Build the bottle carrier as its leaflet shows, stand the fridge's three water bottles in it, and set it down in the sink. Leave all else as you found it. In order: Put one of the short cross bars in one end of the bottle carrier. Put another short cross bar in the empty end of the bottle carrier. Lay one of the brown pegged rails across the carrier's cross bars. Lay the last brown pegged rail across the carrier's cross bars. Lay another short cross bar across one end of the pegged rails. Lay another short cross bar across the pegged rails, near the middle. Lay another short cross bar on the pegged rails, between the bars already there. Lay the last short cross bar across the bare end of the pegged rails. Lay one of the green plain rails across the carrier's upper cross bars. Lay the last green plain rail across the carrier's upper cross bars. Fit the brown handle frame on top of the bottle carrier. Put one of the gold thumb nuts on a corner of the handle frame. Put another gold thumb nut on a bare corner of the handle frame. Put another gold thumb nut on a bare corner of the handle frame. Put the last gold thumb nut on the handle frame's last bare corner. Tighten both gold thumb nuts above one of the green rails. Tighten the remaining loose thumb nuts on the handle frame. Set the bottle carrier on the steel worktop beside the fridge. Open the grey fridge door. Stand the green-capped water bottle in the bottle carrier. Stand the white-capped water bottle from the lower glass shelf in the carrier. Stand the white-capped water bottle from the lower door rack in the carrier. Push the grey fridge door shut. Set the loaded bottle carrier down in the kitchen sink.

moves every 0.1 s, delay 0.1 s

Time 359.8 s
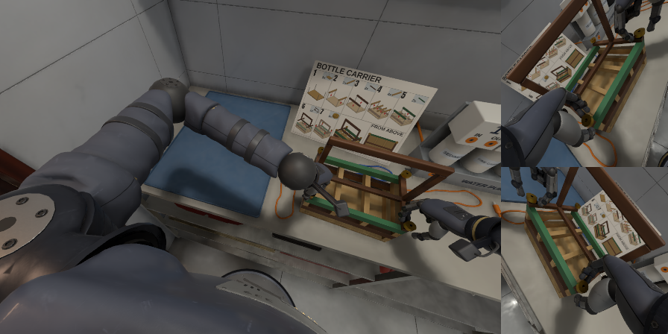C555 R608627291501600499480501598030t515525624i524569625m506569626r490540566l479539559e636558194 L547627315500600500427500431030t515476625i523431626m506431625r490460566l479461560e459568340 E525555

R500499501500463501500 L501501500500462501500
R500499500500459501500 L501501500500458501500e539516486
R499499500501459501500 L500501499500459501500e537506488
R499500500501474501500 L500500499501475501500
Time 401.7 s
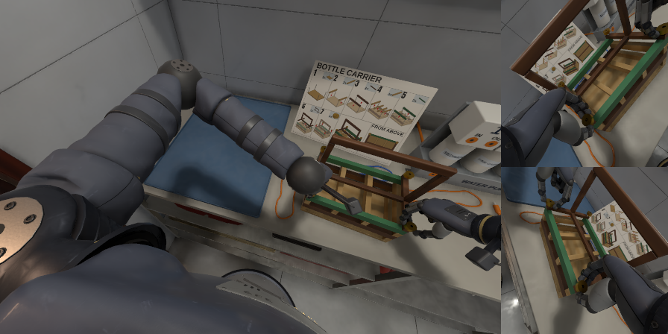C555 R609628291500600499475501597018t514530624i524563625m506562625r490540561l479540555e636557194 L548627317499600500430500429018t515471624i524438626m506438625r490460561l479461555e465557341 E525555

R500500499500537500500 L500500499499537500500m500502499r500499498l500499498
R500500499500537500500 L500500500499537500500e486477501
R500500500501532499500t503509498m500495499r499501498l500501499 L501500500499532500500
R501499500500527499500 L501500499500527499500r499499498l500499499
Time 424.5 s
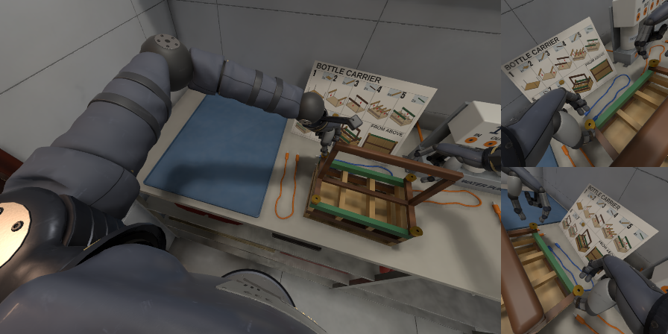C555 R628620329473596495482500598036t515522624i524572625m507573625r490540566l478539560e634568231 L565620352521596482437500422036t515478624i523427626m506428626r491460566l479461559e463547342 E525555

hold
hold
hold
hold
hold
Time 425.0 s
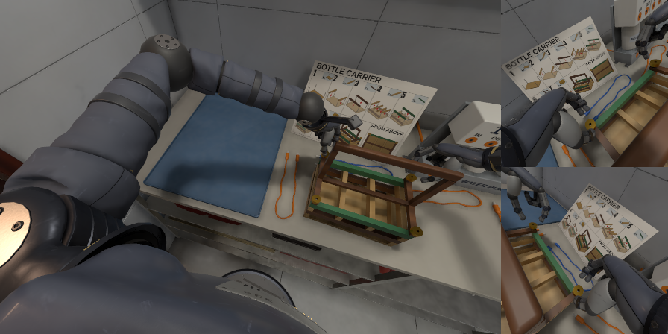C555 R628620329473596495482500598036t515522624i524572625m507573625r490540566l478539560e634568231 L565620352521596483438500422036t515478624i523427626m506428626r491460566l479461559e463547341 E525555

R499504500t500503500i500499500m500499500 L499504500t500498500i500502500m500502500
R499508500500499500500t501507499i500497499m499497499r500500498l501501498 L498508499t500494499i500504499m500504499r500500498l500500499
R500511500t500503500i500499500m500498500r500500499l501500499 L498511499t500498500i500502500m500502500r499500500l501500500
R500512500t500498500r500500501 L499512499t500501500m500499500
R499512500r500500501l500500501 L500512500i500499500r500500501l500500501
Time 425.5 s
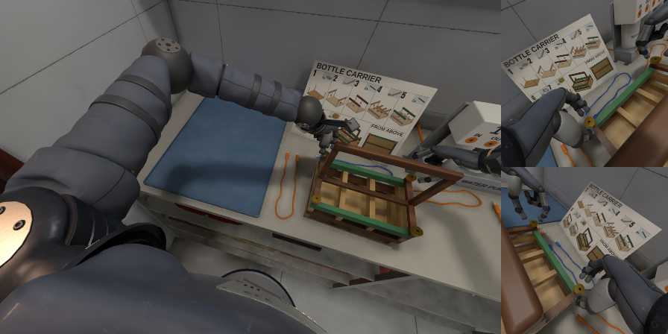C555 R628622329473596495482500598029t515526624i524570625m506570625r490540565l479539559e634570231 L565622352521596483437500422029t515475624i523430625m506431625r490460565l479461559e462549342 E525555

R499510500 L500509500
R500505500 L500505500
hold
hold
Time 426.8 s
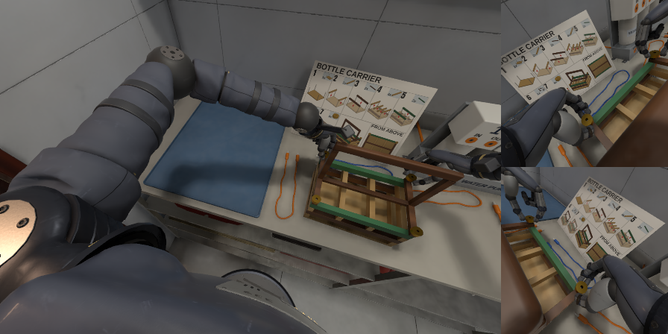C555 R628627330473596496486500599021t515526625i524562626m507562626r490540566l479539560e634571231 L565627352520596482434500425021t515472624i524436626m506436626r490460566l478461560e463552341 E525555

R500501498500522499500t501512497i499497498m499496497r500500497l500500497e504497490 L500501500500521500500t500491498i499504498m500506498r500500497l501500497e502491500
R500500498500524500500m499494498l501500497e504493484 L501500500500523500500t501490497i499506498m500506498
R500500498501525500500t501508498m500495498r500500497 L501500500500524500500t500492498i499507498r500500497l501500497
R499500498500525500500m500495499r500500497l501501498 L502500500500524500500r500500497l501499497e496529499
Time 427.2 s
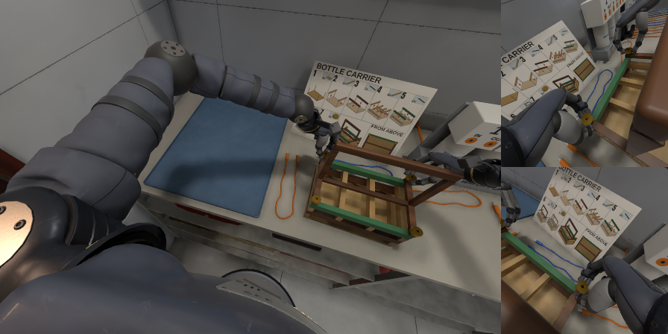C555 R628627329473596505518500598019t515529624i524563625m506563625r490540563l479539557e635569225 L565627353514596477414500448018t515470624i524436625m506437625r490460563l479461557e463550341 E525555

R499499499500520500500l501500498e500504494 L502499500500526500500t500496499i499505499m500503499r500500497e499542497
Rm500495498r500500497l500500498 L501499500500531500500t501494498r500500497l500500498e507546493
R500500500500503501500l500500498 L501499499500535500500t501495499r500500497l500500498e521542489
Rr500501497l500500498 L502500499500535500500m500502500e533532486
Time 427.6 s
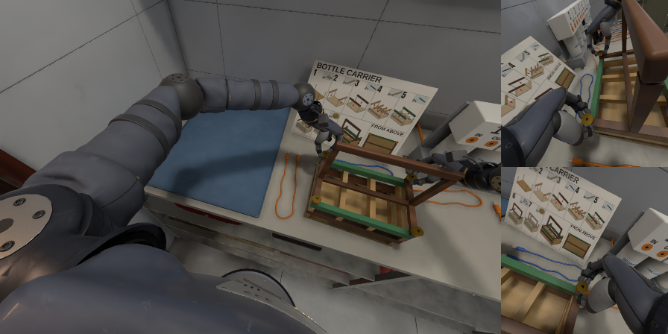C555 R628627329475596511539500592019t515529624i524562625m506563626r490540560l479540554e636569221 L565627353503596473401499487018t516470624i523436625m506438625r491460560l479461554e464565340 E525555

Rl500501498 L501500499500534500500t500495499i500504499r499499498l500499499
Rt501509498r500501498 L501500499500534500500t500493498i500504499m500502499l500499499
Rl500501499 L501500499500529500500t500491498i500505499m500503499
L500500499501516500500t500492498r500499499l500499499
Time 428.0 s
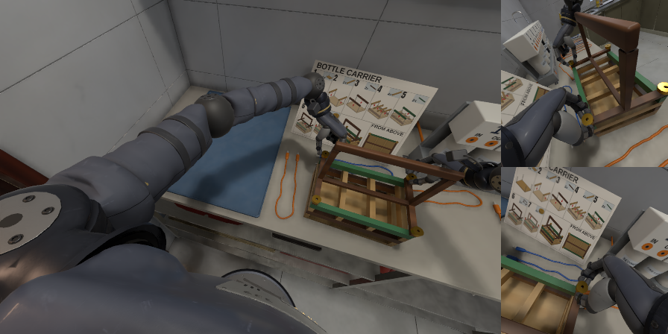C555 R627627329475596511540500592019t515529624i524562625m506563625r490541557l478541552e636569222 L565627353490596474406500535018t515471624i524436625m506438625r490459558l479459552e481572334 E525555

Rr499501499l500501499 L499499499t500491497
Rt501510498i499496499m500495498 Lt501490497r500499499l500499499
Rt501508498i499497499r500501499 Lr500499499
Rr500502499 Li499505498r500499499
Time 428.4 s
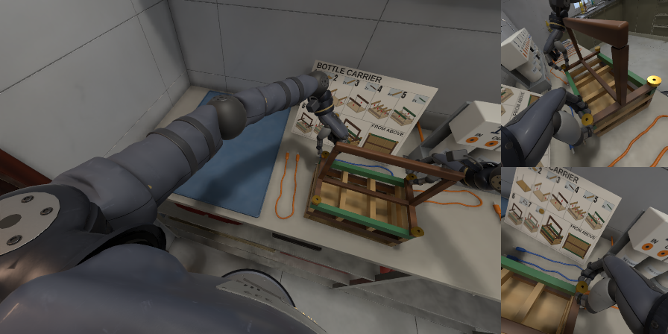C555 R628627329475596510540500592019t515529624i524562625m507563625r490542556l478542551e636569222 L565627352488596475410500543018t515470624i524437626m506438625r490458557l478458551e488571331 E525555

Rt501505499i500498500m500497499r500501500 Lt501495499i499503499m500502499
R500499500500498500500t500501500i500499500m500499500r500499500 L499499500500498500500t500499500i500501500m500501500r500501500
R500498500500495500500t500499500i500501500m500501500 L499498500500495500500t500501500i500499500m500499500
R500499500500489500500t500498500i500502500m500503500 L499499501500490500500t500502500i500497500m500497500
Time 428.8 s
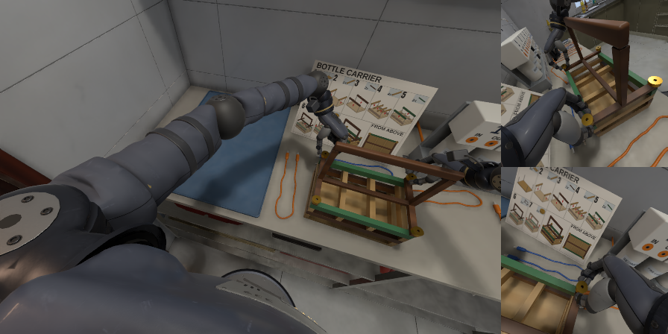C555 R627627329474596510538501593021t515527624i524563625m507563625r490542556l478542551e636569222 L565626352489596475409500541020t515471624i524436626m506437625r490458556l478458551e487571332 E525555

R500499500500482500500t500497500i500504500m500504500 L498500501500483500500t500503500i500496500m500496500
R500499501500474500500t500497500 L498500501500474500500t500503500i500496500m500496500
R500500502500469500500t500498500m500503500r500500501l500500501 L498500500500468500500i500496500m500496500r500501502l500501502
R500500502500466500500i500502500m500503500r500499504l500499501 L498500500500466500500i500498500m500497500r500501506l501503503
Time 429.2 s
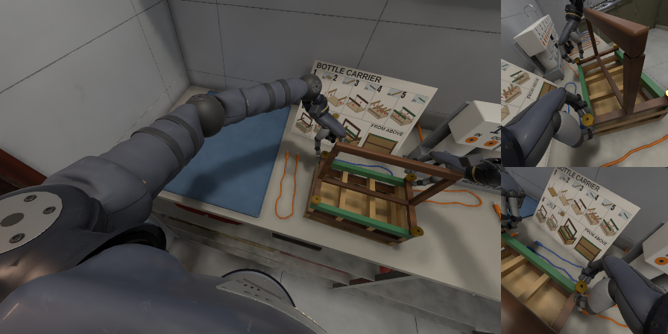C555 R628626329472596502509501600028t515524624i524566625m507567625r490541556l478542551e635570225 L565626353496596473401500513027t514475624i524432625m506433625r490459556l478458551e476573336 E525555

R499500502501464500500i500502500r500499503l501498505 L498500499500466500500t501501500l501502505
R499500502501463500500i500502500r500499506l500499503e486511537 L498499499500465499500l500501503
R499500502500463500500l501499506 L498499498500465499500r500500502l500500502e478497503
R499501501500463499500r500499503 L498500497499465500500r500500502l500500502e486515497
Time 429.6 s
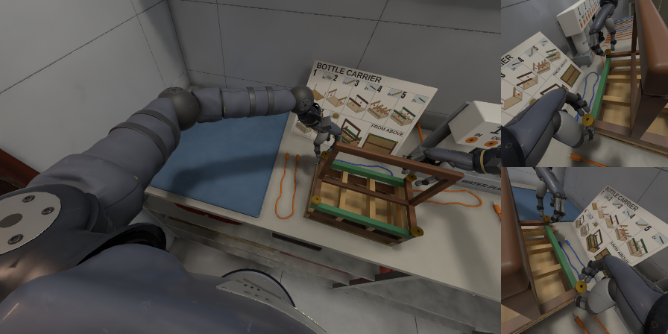C555 R628626330475596489458500591031t515524624i524569625m507570626r490540562l478540555e631574237 L564626353510596475407500463030t515476624i524430626m506431625r490460562l478461556e461572339 E525555

R499500502500463499500r500500502l501499503 L499501498499464500500r500500502e494531491
R499500501500472500500r500500502 L500499501500472499500r500500502l500500502e499528490
R499499500l500500501 L500499501500486499500r500500502
R501500498499497499500 Ll501500502
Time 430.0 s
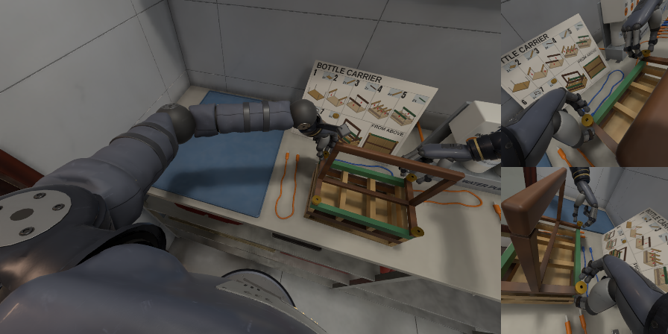C555 R627626330482596479423499564031t515524624i524569625m507570626r490540565l479539559e622572257 L565626352520596481431500428030t515476624i524430626m506431625r490460565l478461558e457580336 E525555

Rr500501501
hold
hold
hold
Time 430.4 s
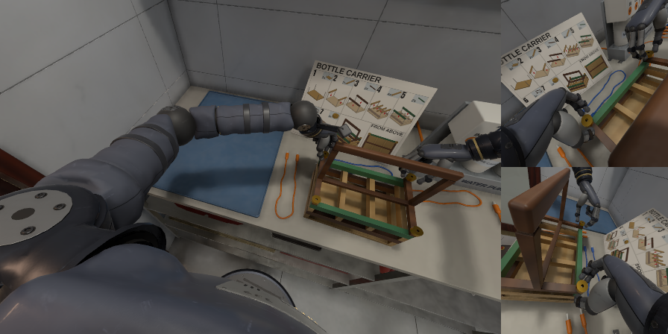C555 R627627330483596478423500563031t515524624i524569625m507570626r490540566l479539560e621572259 L564626352520596481431500427030t515476624i524430626m506431625r490460566l479461559e457581336 E525555

hold
R500499500
hold
R500500501
hold
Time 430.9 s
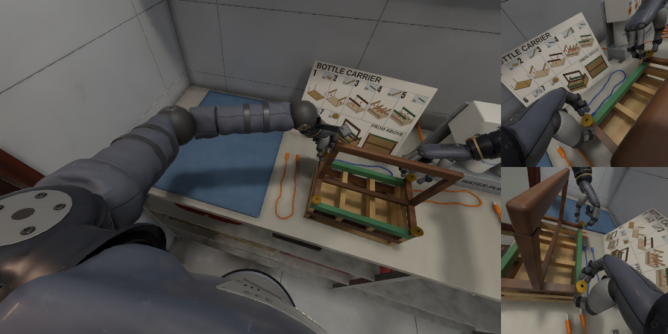C555 R628626330483596478423500563031t515524624i524569625m507570626r490541566l479539560e621571259 L564626352520596481431500427030t515476624i524430626m506431625r490460566l479461559e457581336 E525555

hold
Rt500505500i500496500m500494500 Lt500496501i500506500m500505500
R500500499501501500500 L500500500501501501500
Rt500505500i500496500m500494500 Lt500496500i500506500m500505500
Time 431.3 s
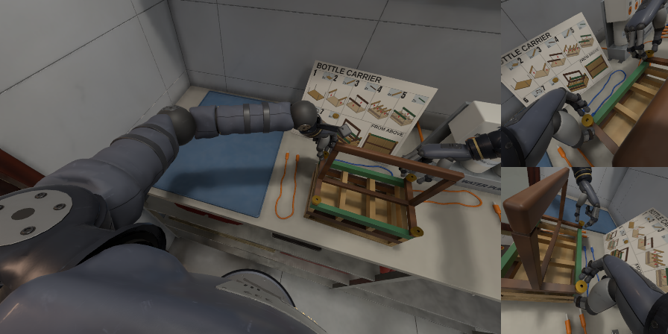C555 R628626330483596478423501563029t515525624i524568625m507568626r490541566l479539560e621571259 L565626352520596481431500427028t515475624i524432626m506432625r490460566l479461559e457581336 E525555

R500500499500501501500t500504500i500496500m500494500 L500500500500501500500t500494500i500506500m500505500
R500500500500501501500t500504500i500495500m500494500 Lt500499500i500506500m500505500
R500500500500503500500t500502500i500499500m499498499 L499500500500503500500t500497499i499502499m500501499
R500500499500510500500t501507498i499498499m499497498r500500498l500500498 L500500500500510500500t501492497i499503498m500502498r500500499l500500499
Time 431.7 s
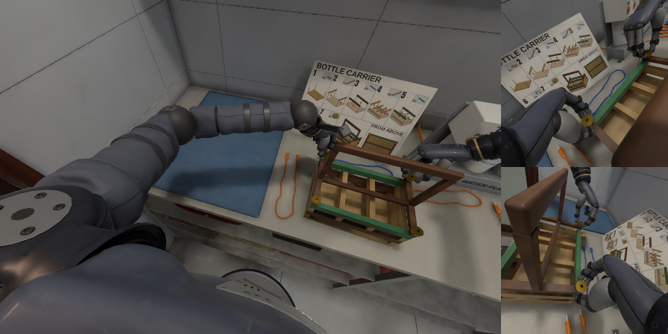C555 R628626330482596479424499565020t515529625i524564626m507562626r490541566l479539560e621572258 L565626352520596481430500428020t515472625i525438626m506437626r490460566l479461559e457581336 E525555

R501500498500518500500t501512496i499497498m499496497r500500497 L500500500500518500500t501488497i498505498m500504498r500500497l500500497
R501500498500528500500l501500497 L501499501500527500500t500488497i499506498m500505498e504489504
R501500498500535500500t502511497i499494499m500494498r500500497 L501499501500534500500t499492498i499505499m500503499r500500497l501500497
R500499497501539500500i499494499r500500497l501501497 L502499501500537500500t499492498m500504499r500500497
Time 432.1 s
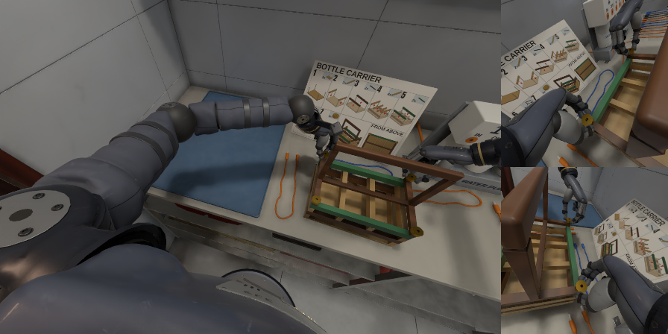C555 R628627330478596484442500582018t514530624i524564625m506562625r490541563l479539558e627574247 L564627352514596477415500448018t516470624i524437626m507437625r490460563l479461557e458578337 E525555

R500499497501540500500 L502499501500539500500t499490497i499506498r500500497l501499498
R500500498500540501500r500500497l500500498e512489463 L502499501500539500500t499489497i499507498m499505498r500500497l500500498
R499500498500538501500l500500498 L502500501500537500500r500500497l500500498
R498500498500535500500r500501497l500500498e505493479 L501500501500535500500l500500498
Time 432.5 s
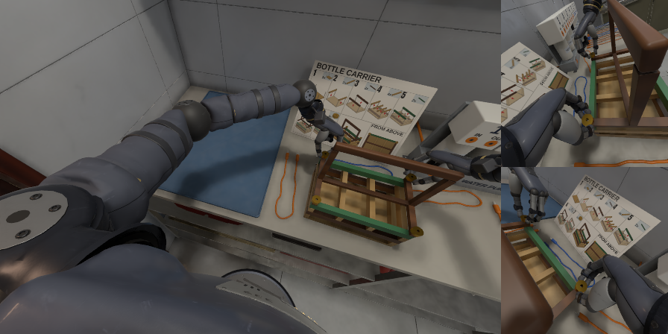C555 R628627329473596499496500600017t514530624i524564625m506561625r491540560l479540554e634573228 L565627353499596473400499500018t516471624i524437626m506437625r490460560l479460554e469578336 E525555

R498500499500533501500e500506486 L501499500500532500500r500499498l500499498
R499499500500522501500r499501498l500501498 L501499500500521500500
L500499500501509500500
R499500501500502500500 Li499506498r499499499l500499499
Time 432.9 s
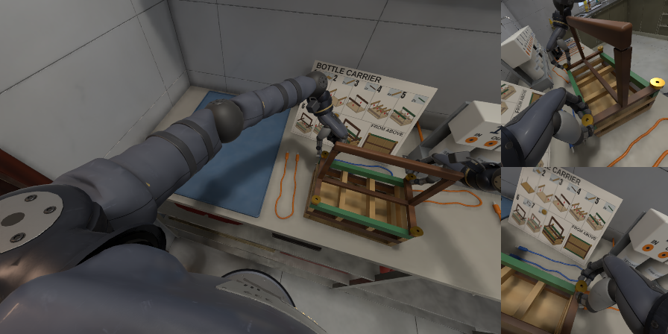C555 R627627329474596511539500592017t514530624i524564625m506561625r490541557l479540552e634573221 L565627353489596475409500541018t516471624i524438626m506438625r491459557l479460552e487573331 E525555

Rr500501499l500501499
hold
Rt502509498i499496499m500496499 Lt499491498i499505499m500503499r500499499
R499499501500499500500t501503499i500498499m500498499 L499499500500499500500t500497499i500502499m500501499r500499500
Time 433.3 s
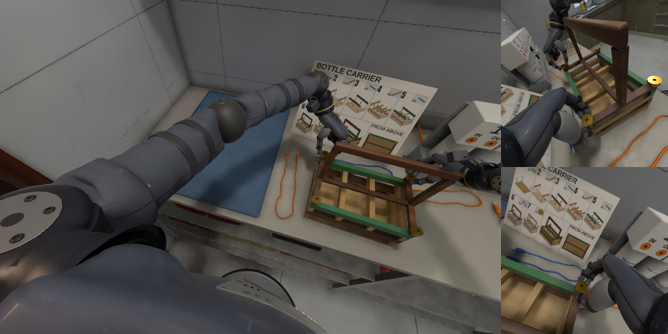C555 R628627329475596512540500592017t514530624i524563625m506561625r490542556l478542551e635573221 L565627353488596476410500543018t515471624i524438625m506438625r490458556l478459551e488573331 E525555

R499499501500497500500t500499500i500501500m500501500r500499501l500499501 L499499500500497500500t500501500i500499500m500499500r500501500
R499500501500491500500t500498500i500502500m500502500 L498500500500492500500t500502500i500498500m500498500
R499500501500485500500t500497500i500503500m500504500 L498500500500485500500t500503500i500497500m500497500
R500500501499477500500t500496500i500504500m500504500 L498500501500477500500t500504500i500496500m500496500
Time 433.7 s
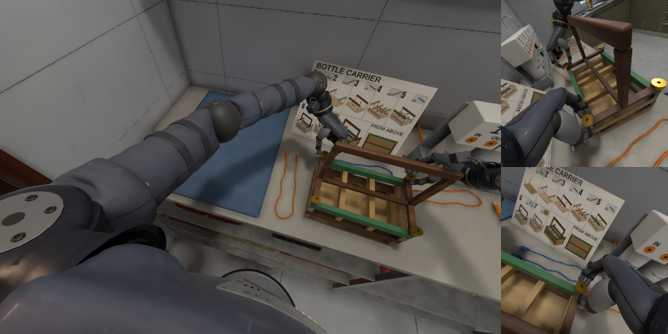C555 R627627329474596509532500595022t514528624i524565625m506563626r490541557l478541552e634573221 L565626353490596475406499535022t515473624i524436626m506435625r490459556l478459551e485574332 E525555

R501500502499470500500i500504500m500507500r500500503l501500502 L498500501500470500500t500503500i500495500m500496500r500500503l500500503
R501499502500465500500t501498500m500505500r500499504l501498503 L497500500500466500500l500501503e455503510
R499499502501462500500l501499505 L498500499500463499500i499498500r500501507l501502506
R499499502501460500500r500499505l500499503 L498500498499461499500m501499500l500501504e467500505
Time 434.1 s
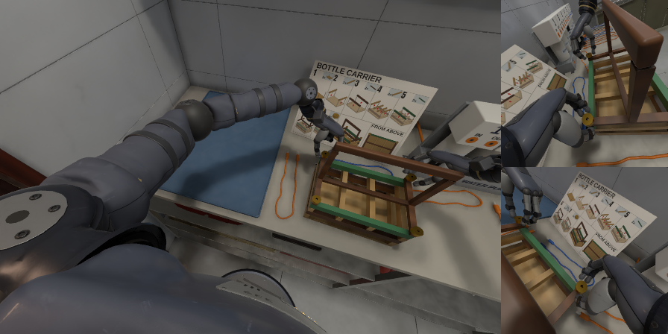C555 R628626329472596496488500599031t514524624i524569625m506570626r490540560l479540554e633575228 L564626353501597474400499491030t515476624i524430626m506431625r490459559l478459554e468577336 E525555

R499500502501460499500 L498500497499461499500l500500503e476513498
R499500502500461499500r500501503l500500502 L499500497499462499500r500500502l500500502e487528490
R499501502500462499500r500500502 L500500498500463499500r500500502e498537484
R499500501500472500500r500500502 L499499501500472500500e503529486
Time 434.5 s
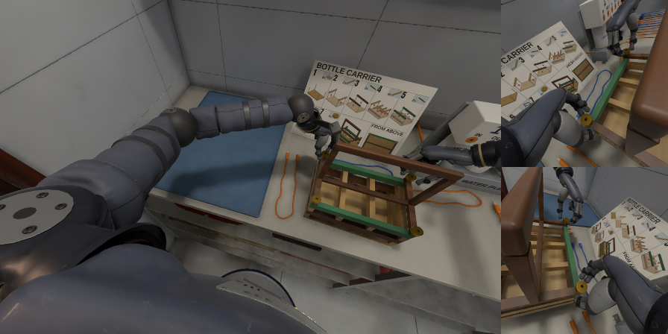C555 R627626330479596483436500577031t515524624i524569625m506570626r490540564l478539557e627575247 L564626352517596478420500440031t515476624i523430626m507430625r490460565l478460558e458582335 E525555

Rl500500502 L499499501500487500500l501500501
Rm500499500
hold
Rl501500500
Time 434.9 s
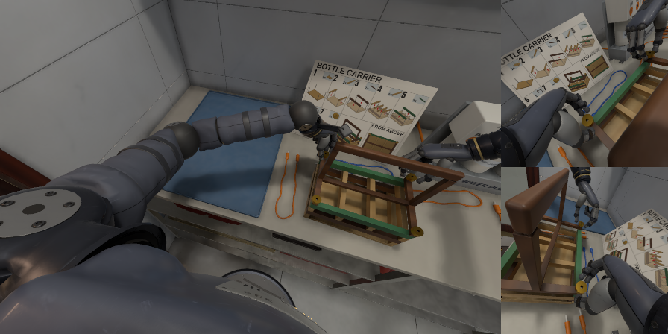C555 R627626330482596479423499564031t515524624i524569625m506570626r490540566l478539560e621572258 L564626352521596482432501427031t515476624i523430626m507430625r490460566l479460559e458590332 E525555

hold
Rt500504500i500495500m500495500 Lt500495500i500506500m500504500
L500501500
R500500499499500499500t500504500i500495500m500494500 L500501500t500495500i500506500m500505500
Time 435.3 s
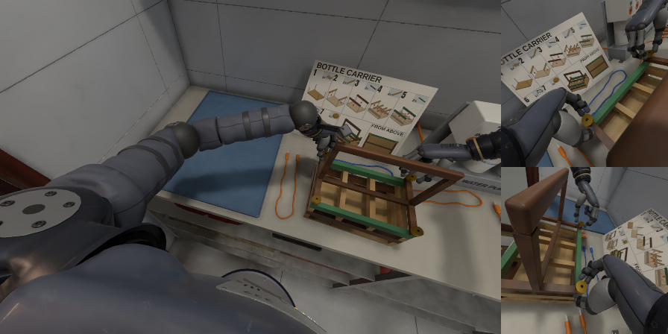C555 R627626330482596479423500564026t515526624i524567625m506567626r490540566l479539559e621572258 L564626352520596482432500427026t515474624i523433626m507432625r490460566l479460559e458590332 E525555

Rt500504500i500495500m500494500 L500501500500501501500t500501500i500506500m500505500
R500500500500501500500t500504500i500495500m500499500 Lt500501500i500506500m500505500
R501500500500502500500t501502500i500499500m500498499 L499501500499501500500i500501499m500505500
R501500499500504500500t501507498i499498499m500496498r500500498l500500499 L499501499499504500500t500495499i499504498m500501499
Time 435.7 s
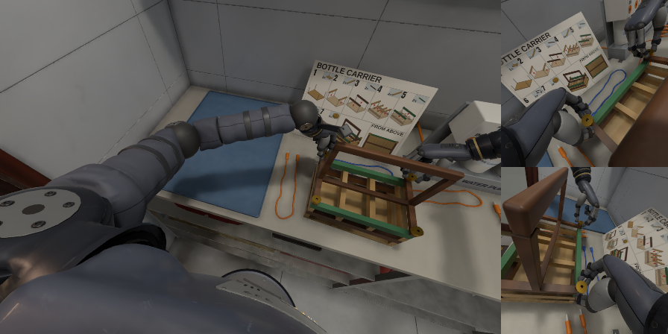C555 R627626330482596479424500565021t515528625i524563626m506564626r490540566l479539559e621572258 L565626352519596481431500428021t515474625i524438626m507438625r490460566l479460559e459590332 E525555

R501500498500511500500t501509497i499497498m500495497r500500497l500500497 L500501500500512500500t501490498i499506498m499502498r500499498l500500498
R501500498500521500500t500507498m500495498 L500500500500521500500t501487497i499508498m499504498r500500497
R502500498501532500500t501507498i499496499r500500497l501500497 L501500500500531500500r500500497l500500497
R502500498501540500500t501508498m500494498r500500497 L502500500500539500500i499509497r500500497
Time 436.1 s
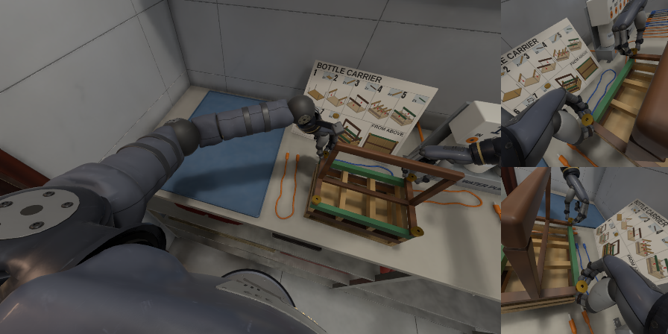C555 R628626330478596483440501580019t515529624i524563625m507563625r490540563l479539557e625575250 L564627352515596477417499444018t516470624i524437626m506438625r490460564l479460557e458588333 E525555

R501499497501543500500t501510498i499495499r500500497l501501498 L502500501500542500500t500490497m500504498r500500497l501499498
R501499497500543500500r500500497l500500498 L502500501500542500500r500500497l501499498e534486500
R500500497501540500500l500500498 L502500500500540500500
R500500498501537500500r500501497l500500498 L501500500500536500500m500504499r500499497l500500498
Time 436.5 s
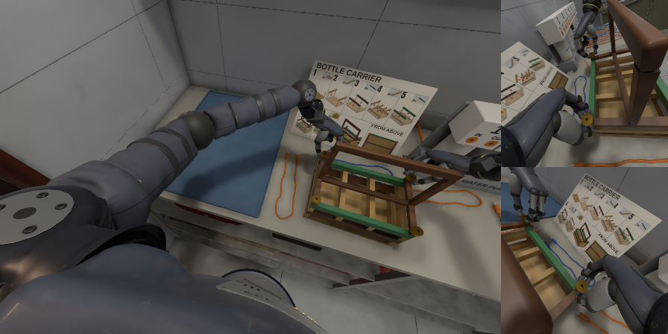C555 R628627329473596498496501600019t515530624i524564625m507564625r491540560l479540554e632576229 L565627353499596472400499501018t515470624i525437626m506438624r490460560l479459554e468583334 E525555

R499500498500534500500e503498483 L501500500500533500500
R500500499500527500500e499506490 L501500500500526500500t501492498i498508498m500503499r500499498l500500498
R500499499501514500500t500507498i499496499m499494498r499501499l500501499 L500500500500514500500t501494498i498507498m500502499l500499498
Rt500506498m499495498 Lr499499499
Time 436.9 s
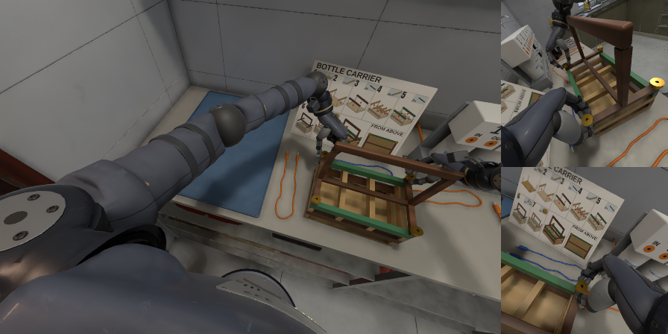C555 R627627329475596510538500592019t515529624i524563625m507563625r491541557l479540552e634575221 L565627352488596474409500542018t515471624i524438626m506438625r490459558l479459552e488576330 E525555

Ri499497499r499501499l500501499 Lt501492498r499499499
Rt500507498i499496499r500502499l500501499 Lm500502500r500499499
Rt500504499i500498499m500497499r500501500 L499500500501499500500t500496499i500504499m500501500
R500499500500498500500t500501500i501500500m500499500r500499500l500499500 L498500500501498500500t500499500i500501500r500500501
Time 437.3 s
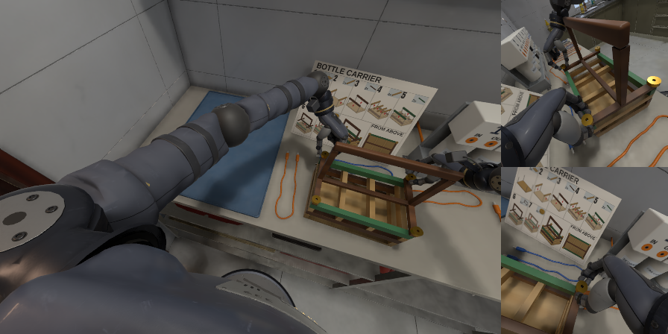C555 R627627329475596511539500592020t515529624i523563625m506563625r490542556l478542551e634576221 L565627352488596475410500543018t515471624i524438626m506438625r490458556l478458551e490574329 E525555

R500500501499495500500t500499500i500502500m500502500l500499501 L498500500500494500500t500502500i500499500m500499500r500501501
R500500501500489500500t500497500i500503500m500503500 L498500500500489500500t500503500i499498500m500497500
R500500501500481500500t500497500i499504500m500504500 L498500500500481500500t500504500i500496500m500496500e467511510
R500499501499472500500t500497500i500504500m500504500 L498500500500472500500
